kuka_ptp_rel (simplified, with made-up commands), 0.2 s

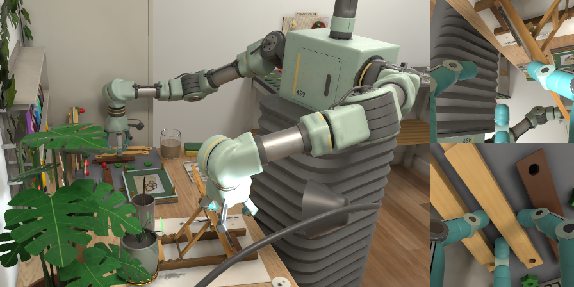R joints 30 51 -12 62 87 -113 9, 449 -592 24, 0 0 -100, 97 23 0, 34, tips 0 -25 147, 23 14 147, -20 11 148. L joints 99 29 -119 64 -66 106 -26, 506 155 235, -49 -45 -75, 87 -35 -36, 61, tips 0 39 147, 33 -19 146, -33 -19 146. Torso joints 403. Base. Camera 1058 807 763, -55 -72 -42, -81 58 6

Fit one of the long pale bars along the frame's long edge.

R: PTP_REL {A1 0.15, A2 0.52, A3 -0.01, A4 0.98, A5 1.09, A6 -1.26, A7 1.18}
R: GRIP(27.8)
R: SET_middle({middle_x 2.4, middle_y -1.1, middle_z -0.4})
L: PTP_REL {A1 0.01, A2 0.04, A3 0.00, A4 0.05, A5 0.00, A6 -0.02, A7 0.01}
L: GRIP(61.2)
